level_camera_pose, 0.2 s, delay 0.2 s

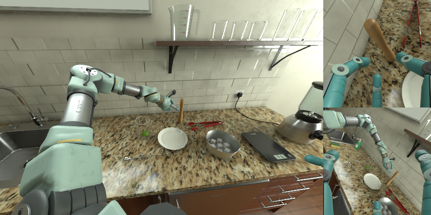R 310 154 118, -77 7 64, 64 -1 77, 142, tips 0 -82 147, 71 41 147, -71 41 147. L 73 378 654, 56 62 55, 71 0 -71, 47, tips 0 47 147, 21 -12 149, -21 -12 149. Camera 557, 0 51 86, 100 0 0
R577539279423507564564499577142t500500500i500500500m500500500 L518594413556562555571500429047t500500500i500500500m500500500

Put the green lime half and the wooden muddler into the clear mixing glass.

L518594413556562555571500429036i492505499m508504499
